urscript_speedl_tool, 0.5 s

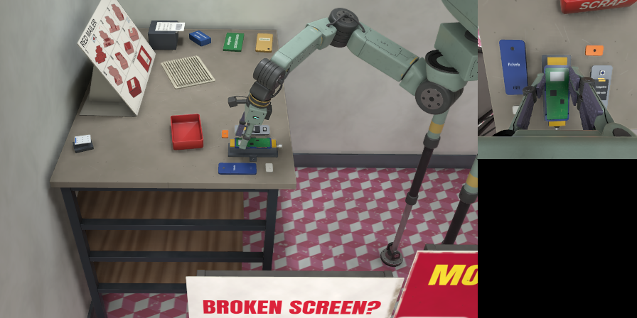R 29 982 1267, -27 96 7, 0 -7 100, 42. Base. Camera 1034, 1 64 76, 100 -1 0

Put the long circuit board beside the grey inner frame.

speedl(in_tool([0.003, 0.003, -0.012, 0.00, 0.00, 0.00]), a=5)
rq_move(170)
set_base([0.000, 0.000, 0.000])
